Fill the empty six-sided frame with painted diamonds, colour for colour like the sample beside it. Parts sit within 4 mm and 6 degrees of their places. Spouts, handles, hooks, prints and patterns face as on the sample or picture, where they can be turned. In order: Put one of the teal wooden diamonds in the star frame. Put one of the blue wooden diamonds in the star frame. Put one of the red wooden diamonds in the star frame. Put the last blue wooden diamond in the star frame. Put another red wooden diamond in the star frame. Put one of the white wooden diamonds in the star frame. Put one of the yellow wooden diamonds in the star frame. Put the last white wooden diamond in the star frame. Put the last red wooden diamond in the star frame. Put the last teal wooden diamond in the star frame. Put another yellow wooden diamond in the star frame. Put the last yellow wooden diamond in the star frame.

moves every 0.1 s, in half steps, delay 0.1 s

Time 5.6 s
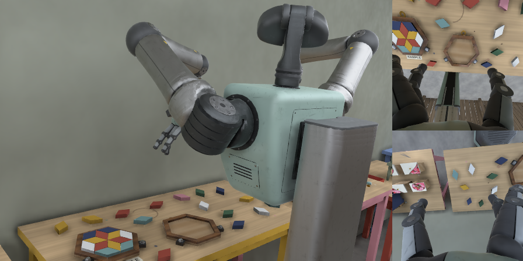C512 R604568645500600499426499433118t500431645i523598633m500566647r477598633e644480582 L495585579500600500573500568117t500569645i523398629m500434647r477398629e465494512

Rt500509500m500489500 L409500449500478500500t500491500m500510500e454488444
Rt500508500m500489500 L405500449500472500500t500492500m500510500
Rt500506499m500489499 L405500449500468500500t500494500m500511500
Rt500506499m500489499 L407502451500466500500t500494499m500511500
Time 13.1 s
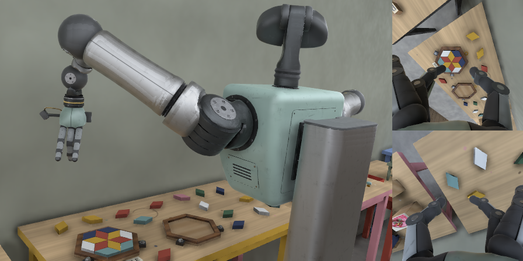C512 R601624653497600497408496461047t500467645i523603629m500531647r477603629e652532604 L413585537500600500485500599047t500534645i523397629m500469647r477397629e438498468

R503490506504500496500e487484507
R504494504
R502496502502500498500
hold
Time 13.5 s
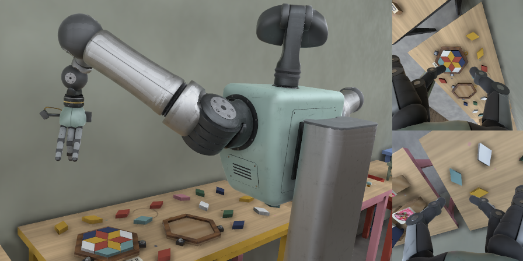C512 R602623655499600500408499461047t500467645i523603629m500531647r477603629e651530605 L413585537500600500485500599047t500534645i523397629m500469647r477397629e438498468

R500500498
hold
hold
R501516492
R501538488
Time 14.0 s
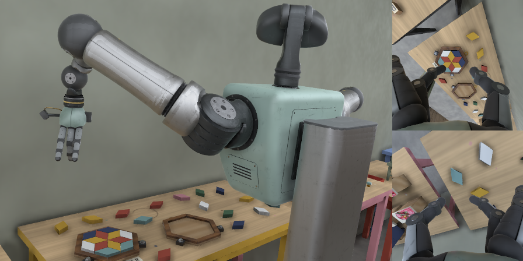C512 R602623655500600500408500460047t500467645i523603629m500531647r477603629e651530605 L413585537500600500485500599047t500534645i523397629m500469647r477397629e438498468

R502560484e500524504
R502574484e497532506
R504580484e495530506 Le501500508
R501570488e491522509
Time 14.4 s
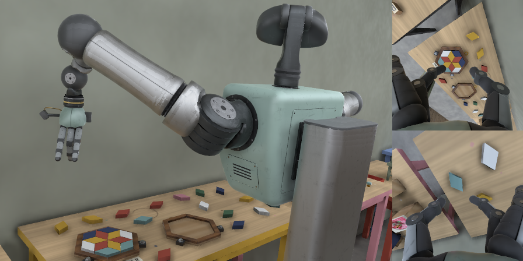C512 R602637652500600499408500460047t500467645i523603629m500531647r477603629e651536606 L413585537500600500485500599047t500534645i523397629m500469647r477397629e438498468

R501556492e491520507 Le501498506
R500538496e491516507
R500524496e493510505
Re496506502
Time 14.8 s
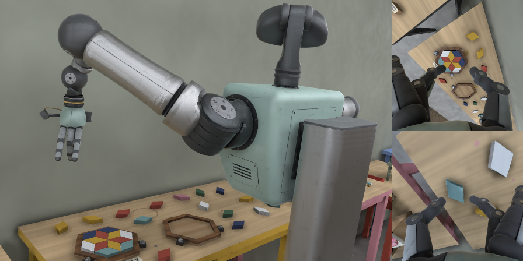C512 R603648651500600499408500460047t500467645i523603629m500531647r477603629e649540607 L413585537500600500485500599047t500534645i523397629m500469647r477397629e438498468

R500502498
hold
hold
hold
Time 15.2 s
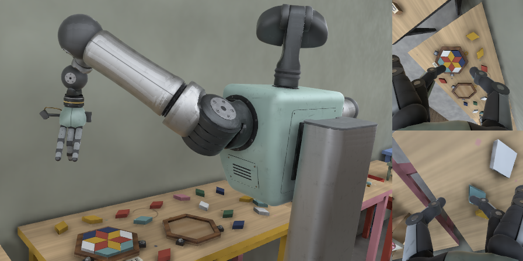C512 R603649651500600500408500460047t500467645i523603629m500531647r477603629e649540607 L413585537500600500485500599047t500534645i523397629m500469647r477397629e438498468

hold
R498484496
R494470497
R470470497502502500500 L500502496
R446480496500504500500
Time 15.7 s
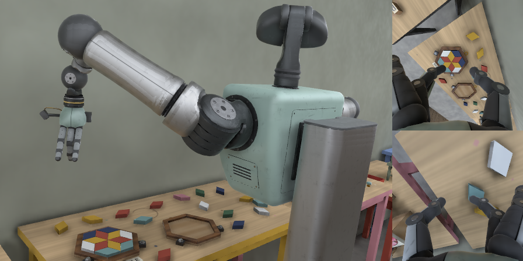C512 R601644651500600500408500461047t500467645i523603629m500531647r477603629e649540607 L413585537500600500485500599047t500534645i523397629m500469647r477397629e438498468

R434494496500504500500
R440512497
R462524498500502500500
R484526498
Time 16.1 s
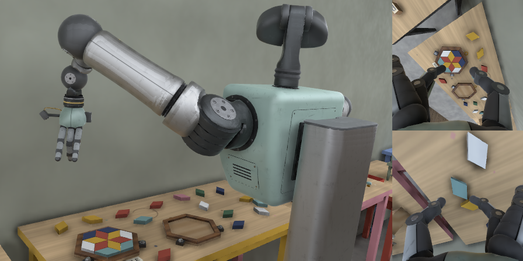C512 R588645651500600500407500463047t500467645i523603629m500531647r477603629e640540612 L413585538500600500485500599047t500534645i523397629m500469647r477397629e438498468

R498518496
R502508496
R500504498
hold
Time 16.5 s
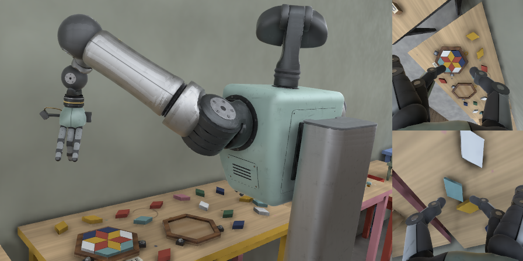C512 R588648651500600500407500463047t500467645i523603629m500531647r477603629e640540612 L414585537500600500485500599047t500534645i523397629m500469647r477397629e438498468

hold
hold
R509516495500498500500t500502500m500499500
R517534492500496500500t500503499i500499501m500495499r500499501
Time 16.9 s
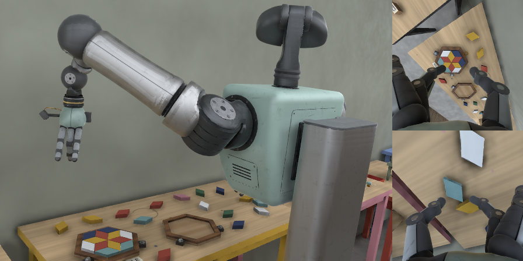C512 R587648651500600500407500463047t500467645i523603629m500531647r477603629e640541612 L413585537500600500485500599047t500534645i523397629m500469647r477397629e438498468

R513538493t500501500i500500501m500499500r500500501
R504530496t500504500m500496500
R500516498t500504500m500496500
Rt500505500
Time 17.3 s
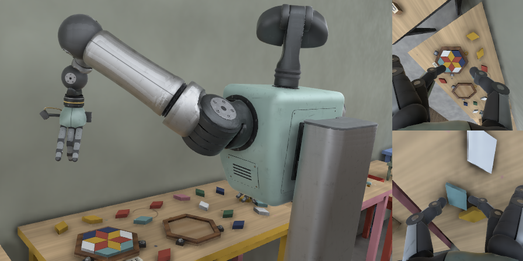C512 R590656650500600500408500462041t500469645i523602630m500528646r477602630e639543612 L413585537500600500485500599047t500534645i523397629m500469647r477397629e438498468

Rt500501500i500501499m500499500r500501499
R498496496t500503499i500500499m500495499r500500499
R498478498t500506499i500497503m500490498r500497503
R497460494500496500500i500494505r500494505
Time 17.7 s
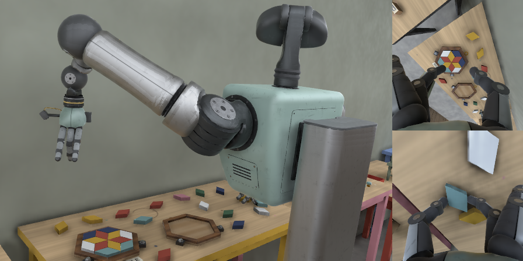C512 R589655650500600500408500462036t500472645i523600632m500526646r477600632e640542612 L413585537500600500485500599047t500534645i523397629m500469647r477397629e438498468

R485448474500488498500t500507499i500493505m500491498r500493505
R469444454500478498500i500493505m500491498r500493505e506476497
R458460441500470500500i500494505r500494505
R455482436500466500500i500493504r500493504
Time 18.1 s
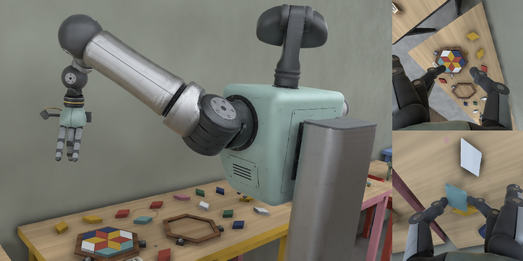C512 R585644644500600500413500451035t500473645i523592638m500525646r477592638e642539611 L413585537500600500485500599047t500534645i523397629m500469647r477397629e438498468

R455496438500464500500
R458500443500464500500i500499501m500490497r500499501
R462500445500464500500
R464500448500464500500
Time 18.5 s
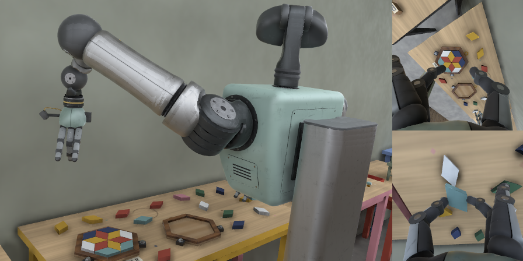C512 R575642631500600500430500429034t500473645i523584643m500525646r477584643e639538613 L413585537500600500485500599047t500534645i523397629m500469647r477397629e438498468

R464500450498464500500
R465502452498464500500e468490514
R467502454500464500500
R467502454500464500500
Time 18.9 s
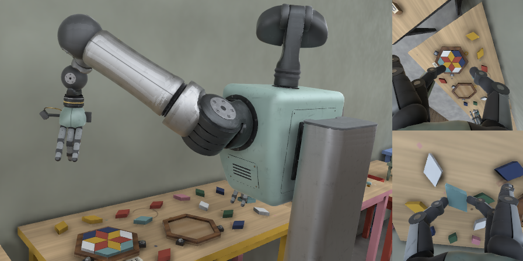C512 R568642620500600500452500412034t500473645i523587641m500525646r477587641e632537615 L413585537500600500485500599047t500534645i523397629m500469647r477397629e438498468

R469502454500466500500
R469500454500466500500
R469500454500464500500
R469502454500464500500
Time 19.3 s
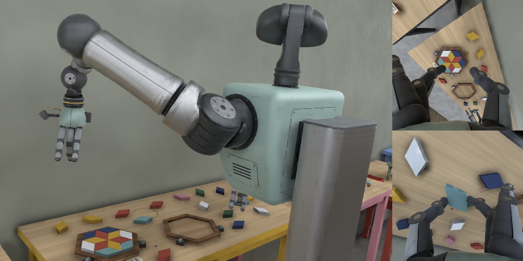C512 R561642611500600500477500403034t500473645i523587641m500525646r477587641e624538618 L413585537500600500485500599047t500534645i523397629m500469647r477397629e438498468

R469502456500466500500e452490511
R469500456500464500500
R467500454500464500500
R467502452500466500500
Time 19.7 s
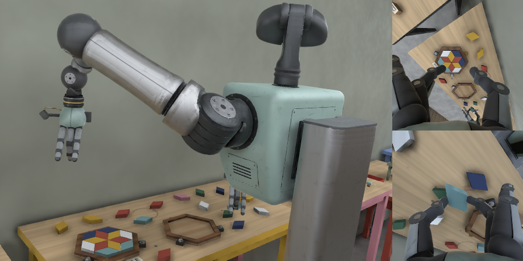C512 R553642601500600500505500400034t500473645i523587641m500525646r477587641e614537620 L413585537500600500485500599047t500534645i523397629m500469647r477397629e438498468

R467502452500464500500
R467502452500464500500
R466500450500466502500
R462500445500466502500
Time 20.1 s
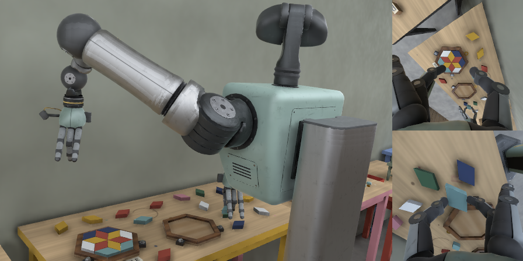C512 R546642591500600500531500405034t500473645i523587641m500525646r477587641e602537621 L413585537500600500485500599047t500534645i523397629m500469647r477397629e438498468

R460502443500464500500e420498495
R459504439500464500500e413496490
R455506436500466500500
R457512437500470500500
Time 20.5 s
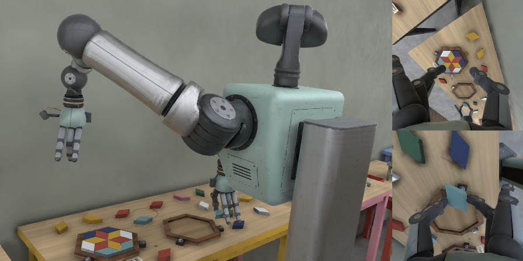C512 R537643578500600500555500417034t500473645i523587641m500525646r477587641e584538619 L413585537500600500485500599047t500534645i523397629m500469647r477397629e438498468

R467520452500480500500
R481524472500488500500
R493520487
hold
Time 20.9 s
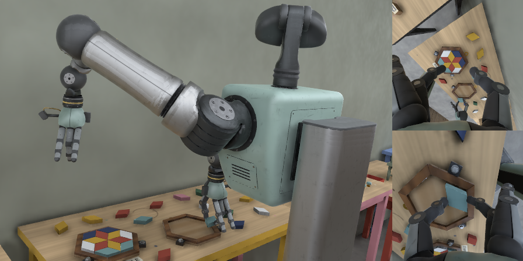C512 R530647569501600501567500426034t500473645i523587641m500525646r477587641e574541616 L413585537500600500485500599047t500534645i523397629m500469647r477397629e438498468

R502504500
hold
hold
hold
hold
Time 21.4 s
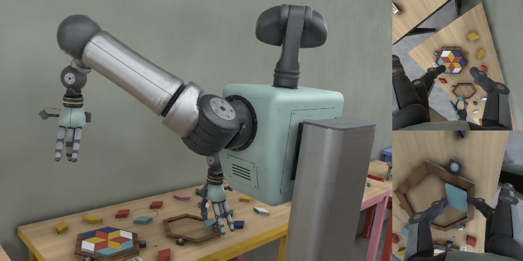C512 R530647569500600500567500425034t500473645i523587641m500525646r477587641e574542616 L413585537500600500485500599047t500534645i523397629m500469647r477397629e438498468

R504502500
R506502503
hold
hold
hold
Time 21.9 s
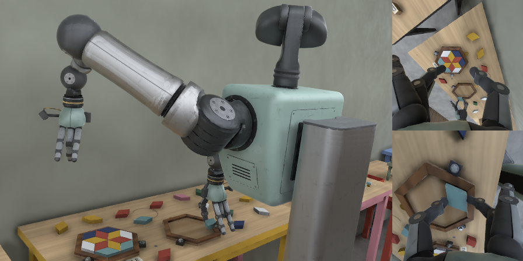C512 R530647569500600500567500425034t500473645i523587641m500525646r477587641e574542616 L413585537500600500485500599047t500534645i523397629m500469647r477397629e438498468

R498508496500498500500
R495514493
R497518494
R500520498
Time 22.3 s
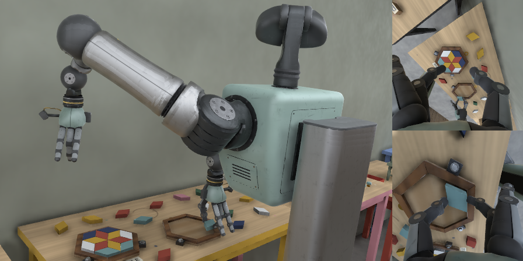C512 R529649569500600500567500426034t500473645i523587641m500525646r477587641e573544616 L413585537500600500485500599047t500534645i523397629m500469647r477397629e438498468

hold
hold
R502502498
hold
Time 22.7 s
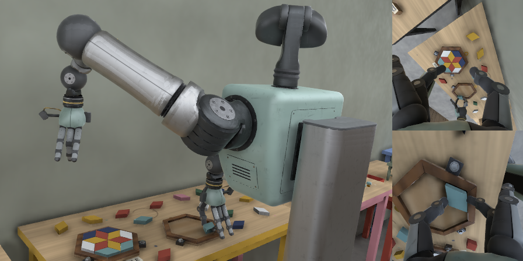C512 R529651569500600500567500426034t500473645i523587641m500525646r477587641e573545615 L413585537500600500485500599047t500534645i523397629m500469647r477397629e438498468

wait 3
R502502496
R503502494500498500500
R503504494
hold
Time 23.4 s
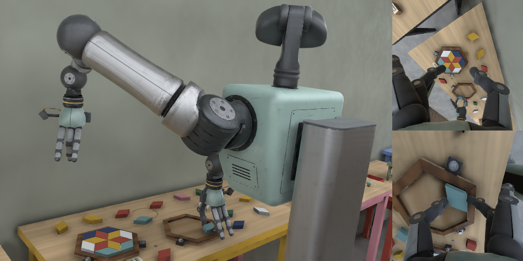C512 R529651568500600500568500427034t500473645i523587641m500525646r477587641e572545615 L413585537500600500485500599047t500534645i523397629m500469647r477397629e438498468

R502504498
hold
R502502500
hold
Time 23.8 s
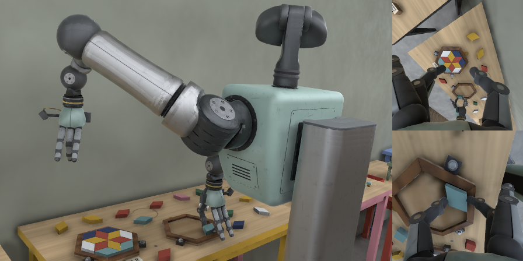C512 R529652568500600500568500427034t500473645i523587641m500525646r477587641e572545615 L413585537500600500485500599047t500534645i523397629m500469647r477397629e438498468

hold
R502502498t500505499i500501499m500493499r500501499
R504504496t500502500i500501500m500498500r500501500
Rt500499500m500501500
R504502496i500501499r500501499
Rt500499500
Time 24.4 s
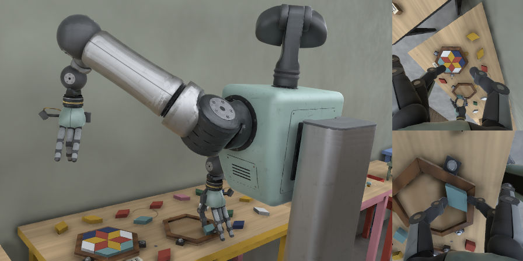C512 R530652567500600500568500426037t500472645i523587641m500526647r477587641e572545615 L413585537500600500485500599047t500534645i523397629m500469647r477397629e438498468

R504496498t500499500m500501500
R504482498t500497500m500503500
R508466503500502502500t500495500m500505500
R530462522500512500500t500496500i500505497r500505497e542464517
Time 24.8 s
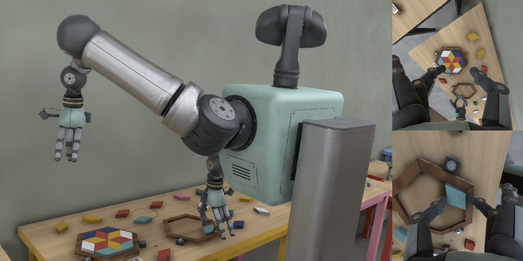C512 R530649567500600500568500426040t500470645i523587641m500527647r477587641e574543616 L413585537500600500485500599047t500534645i523397629m500469647r477397629e438498468

R552466542500522500500t500498500i500510493r500510493e572464522
R565480552500528500500i500510492r500510492e590476522
R568494554500532500500i500509493m500501500r500509493e597488515
R566502554500532500500i500507494r500507494e597494511
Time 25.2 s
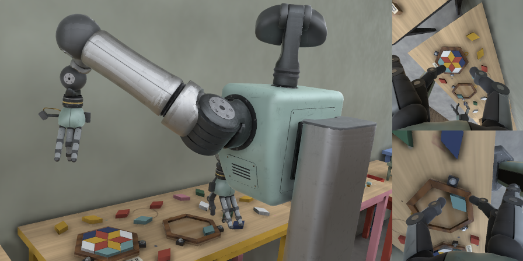C512 R541643576500600500554500416046t500467645i523595636m500531647r477595636e592538620 L413585537500600500485500599047t500534645i523397629m500469647r477397629e438498468

R565504552500532500500i500507494r500507494e596498505
R563510549500530500500i500504496r500504496e595502499
R555518543500524500500i500504496r500504496e581508495
R539524531500516500500i500504496r500504496e551506494
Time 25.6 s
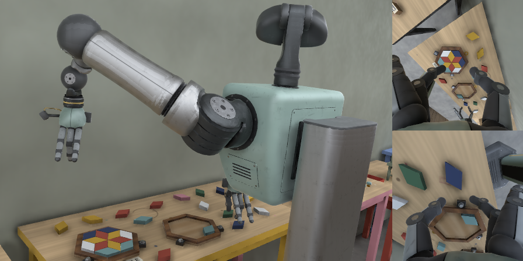C512 R555644588500600500533500406047t500467645i523599632m500531647r477599632e613539620 L413585537500600500485500599047t500534645i523397629m500469647r477397629e438498468

R520530514500508500500i500502498r500502498
R507522505
R500512500
R500504498
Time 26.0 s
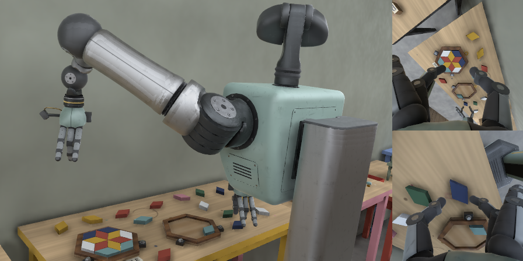C512 R558649591500600500528500404047t500467645i523598634m500531647r477598634e616541619 L413585537500600500485500599047t500534645i523397629m500469647r477397629e438498468

Ri500502498r500502498
hold
hold
R505514494t500501500i500507494m500499500r500507494
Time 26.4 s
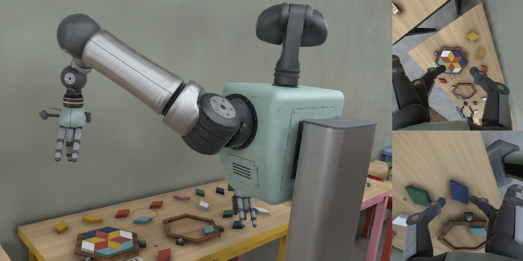C512 R558649591500600500528500404047t500467645i523596635m500531647r477596635e616541619 L413585537500600500485500599047t500534645i523397629m500469647r477397629e438498468

R507528489500498500500t500504499i500506495m500495499r500506495
R505530491t500502500i500506494m500499500r500506494
R502524496t500505500m500496500
R502514498t500505500m500496500
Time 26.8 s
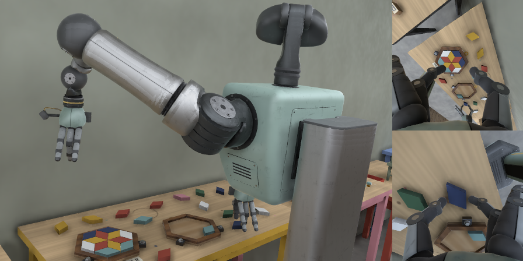C512 R559654590500600500529500404042t500469645i523600632m500529646r477600631e615544619 L413585537500600500485500599047t500534645i523397629m500469647r477397629e438498468

R502506498t500505500
Rt500502500i500504497r500504497
R500498500t500505499i500502498m500492498r500502499
R500482498t500506498i500497502m500490497r500497502
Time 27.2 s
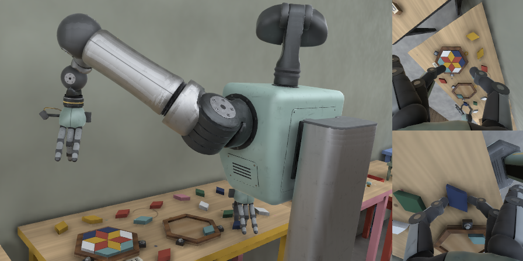C512 R559655590500600500529500404037t500472645i523600632m500527646r477600632e615544619 L413585537500600500485500599047t500534645i523397629m500469647r477397629e438498468

R496462498t500507498i500494505r500493506
R472450499500508500500i500494505m500491498r500492506
R442448499500518500500i500494505r500495503e443466510
R420462497500526500500i500493505r500497502e419472507
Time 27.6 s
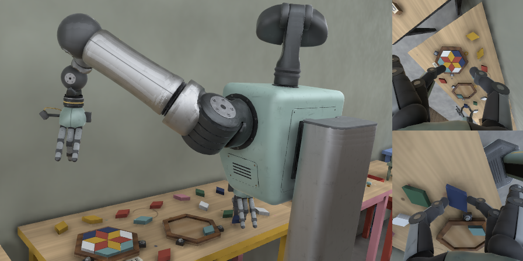C512 R555646590500600500524500403034t500473645i523595636m500525646r477592638e610539620 L414585537500600500485500599047t500534645i523397629m500469647r477397629e438498468

R408482497500532500500i500495503r500495503e407488503
R407496499500534500500r500494504e410496498
R413500500500534500500i500497502r500495503
R416502498500534500500i500495503r500497502
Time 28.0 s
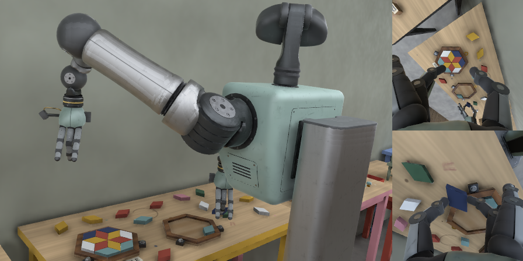C512 R535643590500600500500500400034t500473645i523589640m500525646r477586642e591538620 L413585537500600500485500599047t500534645i523397629m500469647r477397629e438498468

R414502498500534500500
R414506498500530502500
R422512499502526502500
R444520500502516500500
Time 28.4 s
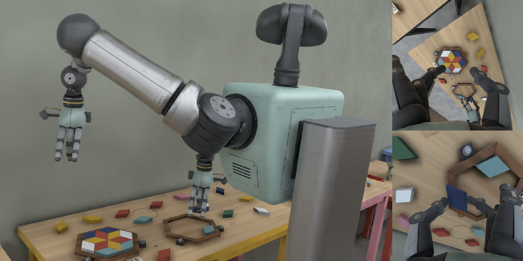C512 R516643590500600500476500403034t500473645i523584643m500525646r477585643e574541616 L413585537500600500485500599047t500534645i523397629m500469647r477397629e438498468

R468524498500508500500i500498501r500501499
R488518501500504502500
R500510500
Ri500498501r500498501
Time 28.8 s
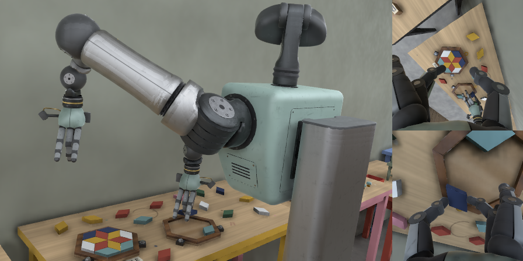C512 R509647590501600500470500405034t500473645i523583643m500525646r477585642e570543615 L413585537500600500485500599047t500534645i523397629m500469647r477397629e438498467

hold
hold
R506506497r500497501
R509512493
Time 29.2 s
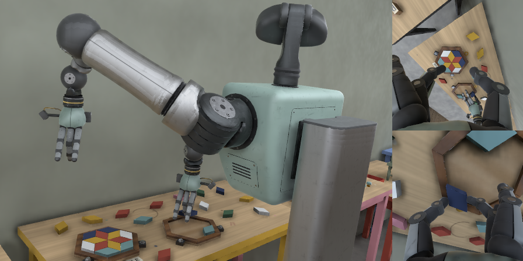C512 R509648590500600500470500405034t500473645i523581644m500525646r477583643e570544615 L413585537500600500485500599047t500534645i523397629m500469647r477397629e438498468

R509518495
R504518498r500497501
R502514500
R502508500
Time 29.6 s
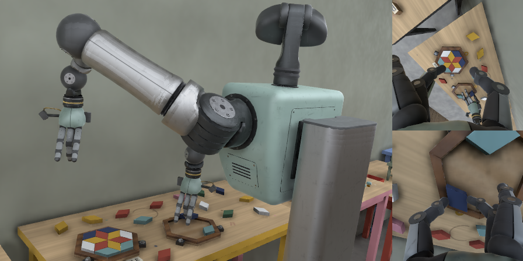C512 R510651589500600500470500405034t500473645i523581644m500525646r477579644e570546614 L413585537500600500485500599047t500534645i523397629m500469647r477397629e438498468

R502504498
R502504498
hold
hold
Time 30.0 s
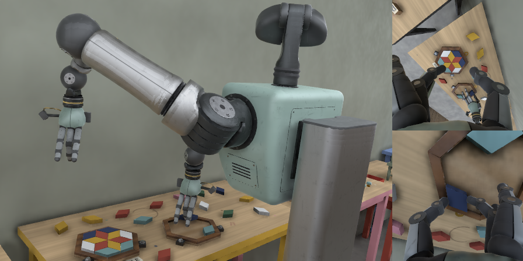C512 R510652589500600500470500405034t500473645i523581644m500525646r477578645e570546614 L413585537500600500485500599047t500534645i523397629m500469647r477397629e438498468

hold
R502502500
R502502502
R502502502
Rt500505499m500493499
R502504502t500502500m500498500
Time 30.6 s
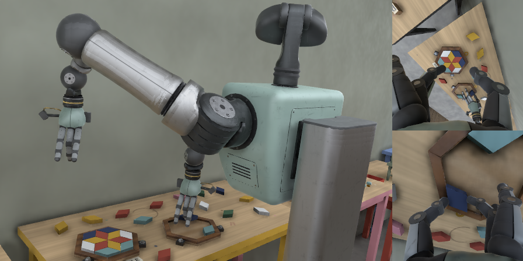C512 R510652589500600500470500405034t500473645i523581644m500525646r477578645e570546614 L413585537500600500485500599047t500534645i523397629m500469647r477397629e438498468

Rt500499500m500501500
R504504502
Rt500499500
R502500500t500499500m500501500
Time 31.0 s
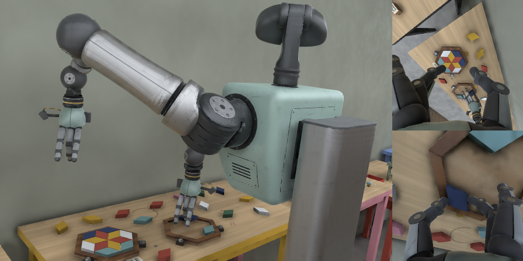C512 R510653590500600500470500405037t500472645i523581644m500527646r477578645e571546614 L413585537500600500485500599047t500534645i523397629m500469647r477397629e438498468

R502494500t500497500m500503500
R500478502t500496500m500504500e500478502
R495464506500498500500t500496500i500508495m500503500r500509495
R475460523500486500500i500513492m500502500r500514492
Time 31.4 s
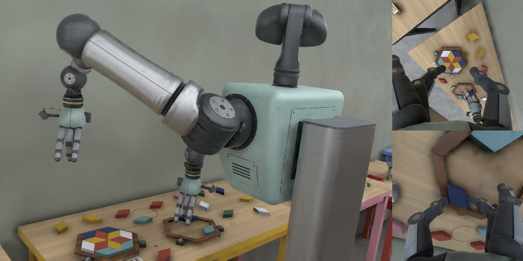C512 R510649591500600500470500405043t500469645i523581644m500530646r477579645e571543615 L413585537500600500485500599047t500534645i523397629m500469647r477397629e438498468

R455462543500474500500t500498500i500513492r500514492
R444476550500468500500i500513491r500512492
R444492550500466500500i500509493r500509493
R448500546500464500500i500506495r500508494
